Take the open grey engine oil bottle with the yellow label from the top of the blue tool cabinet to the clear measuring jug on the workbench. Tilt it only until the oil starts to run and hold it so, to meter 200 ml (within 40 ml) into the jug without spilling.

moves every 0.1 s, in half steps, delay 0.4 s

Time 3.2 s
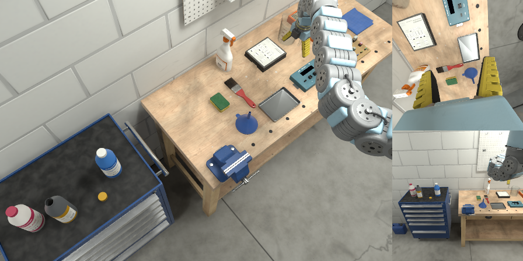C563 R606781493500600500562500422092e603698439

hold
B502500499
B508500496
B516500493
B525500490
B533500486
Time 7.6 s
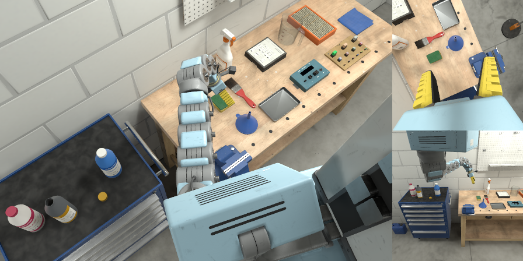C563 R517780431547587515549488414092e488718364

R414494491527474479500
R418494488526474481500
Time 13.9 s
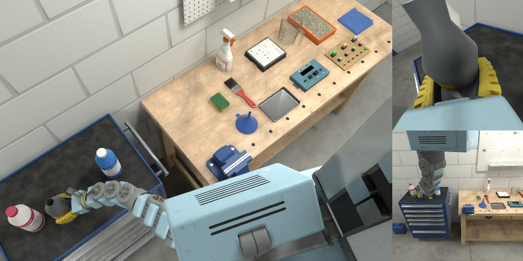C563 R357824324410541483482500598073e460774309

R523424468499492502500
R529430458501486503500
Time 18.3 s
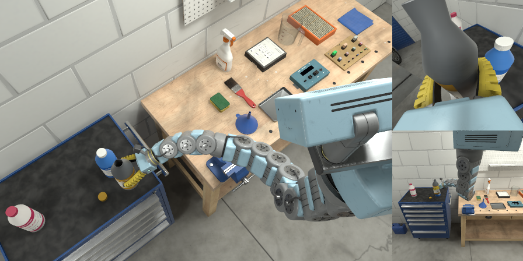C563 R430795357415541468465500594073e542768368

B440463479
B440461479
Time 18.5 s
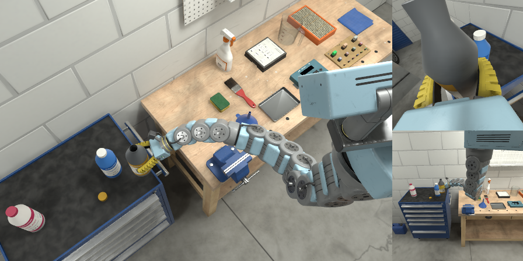C563 R440795368414541469467500594073e548768374

B440460479
B440459479
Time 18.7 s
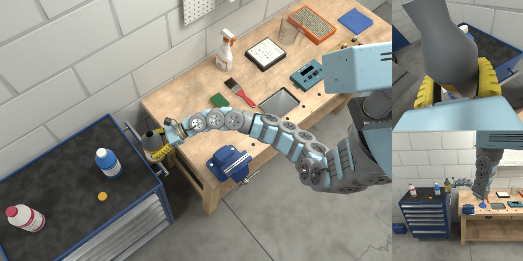C563 R457795387413541473470500595073e569768391

B442458479
B443458478
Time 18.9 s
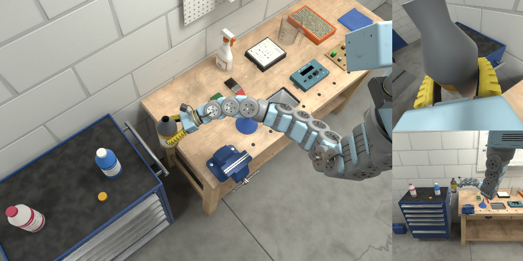C563 R471795402412541476473500596073e583768403

R500498500 B444458479
B446457479
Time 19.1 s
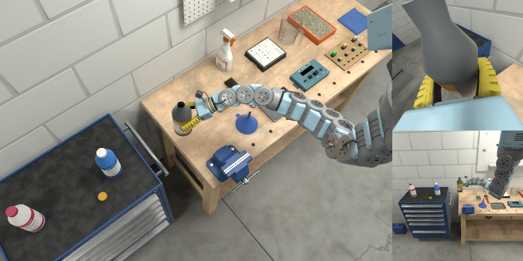C563 R486795418411541479477500597073e598768415

B448457480
B450458480
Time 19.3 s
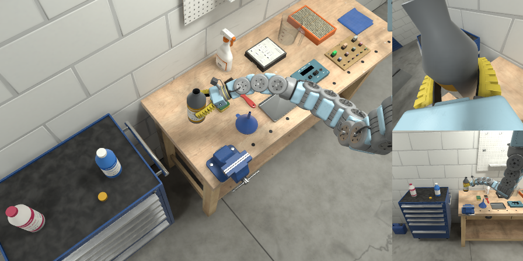C563 R500795433411541482480500598073e612768426

B453459480
B455459481
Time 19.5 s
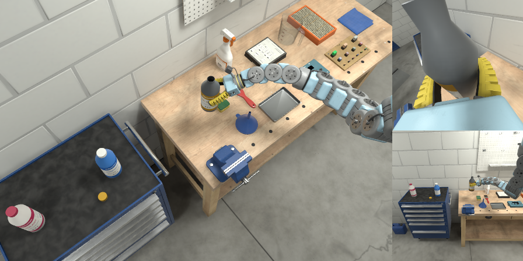C563 R512795444410541484482500598073e620768432

B457460482
B460462483
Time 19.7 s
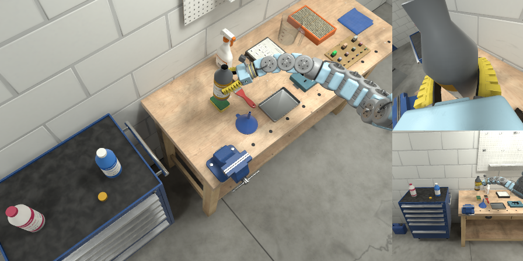C563 R529795462410541487486500599073e640768448

B463464484
B466466485
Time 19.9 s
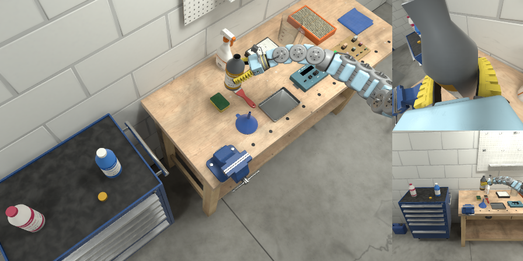C563 R542795476409541490489500599073e653768458

B468467485
B471469486
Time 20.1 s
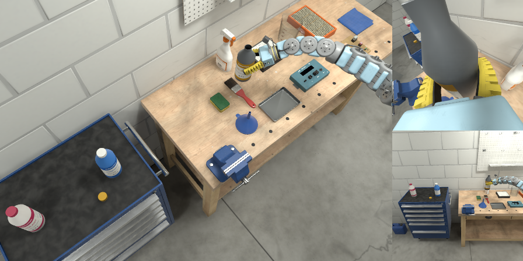C563 R555795488409541492492500600073e665768468

B474472488
B477475489
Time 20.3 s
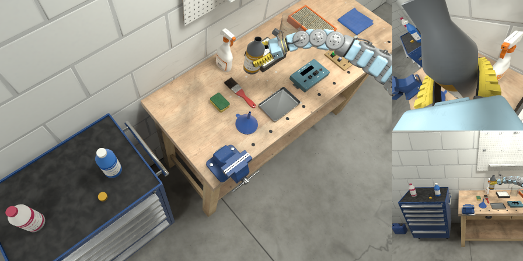C563 R565795498409541494494500600073e675768475

B480478490
B483480491
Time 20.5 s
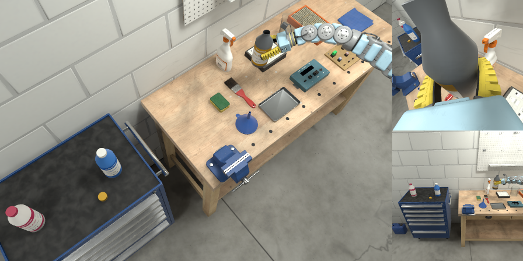C563 R575795508409541497496500600073e684768482

B486483493
B489487495
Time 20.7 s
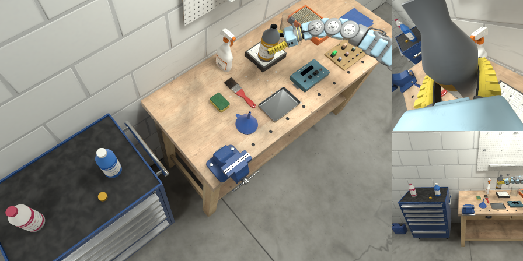C563 R583795515409541498498500600073e692768488

B491490496
B494493497
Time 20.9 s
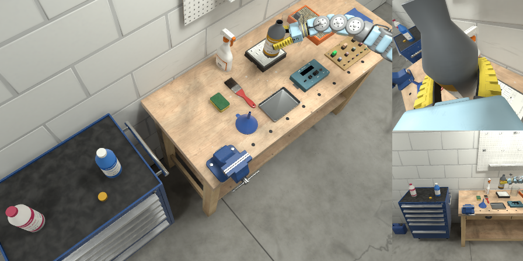C563 R589795521409541499499500600073e697768492

B497496498
hold
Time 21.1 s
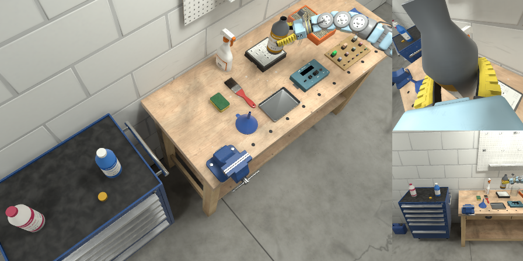C563 R593795525409541500500500600073e701768495

hold
hold
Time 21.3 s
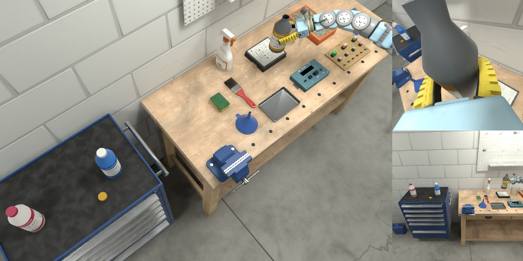C563 R595795527409541501501500600073e703768497

hold
hold
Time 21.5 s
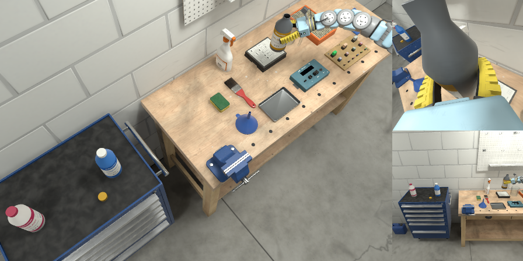C563 R596795527409541501501500600073e704768497

R517510521498500499500
R537522540494502499500
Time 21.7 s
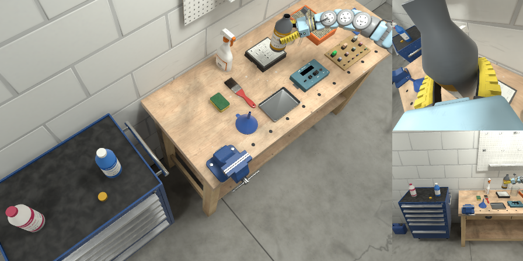C563 R595795527409541501501500600073e704768497

R553532558487504499500
R556536562484504497500
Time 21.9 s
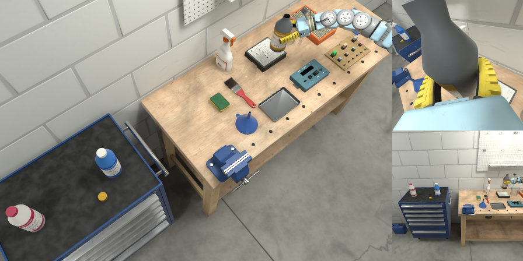C563 R596795527409541501501500600073e704768497

R558540567477506497500
R560544563471508496500
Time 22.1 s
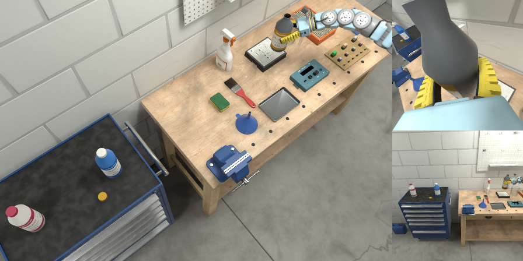C563 R598797530409541500501501600073e704768497

R553538558469510495500
R544536550466510494500
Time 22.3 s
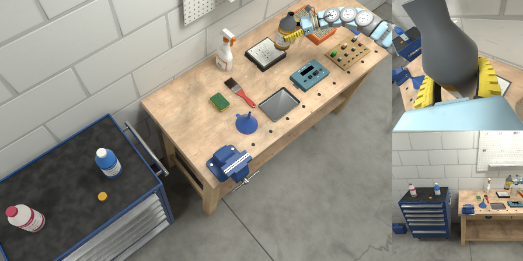C563 R606802538409541499503508600073e707771500

R533530540466510494500
R526524531466510494500
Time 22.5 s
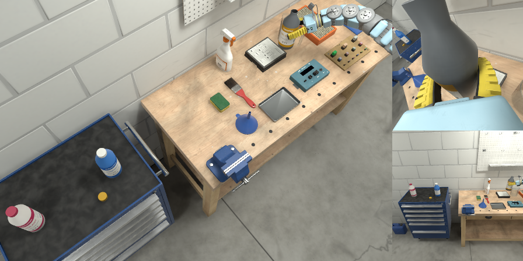C563 R611806543409541497504517598073e707772501

R521520522466510494500
R516516518466510494500e468472534
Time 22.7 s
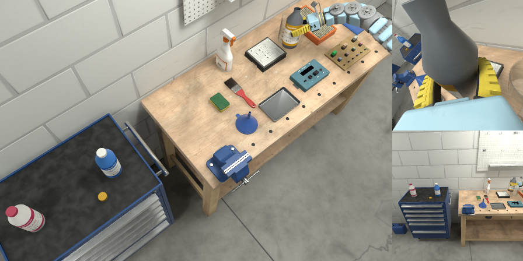C563 R618811550409542495509532594073e705771506

R510512513465508496500
R509510510465508496500
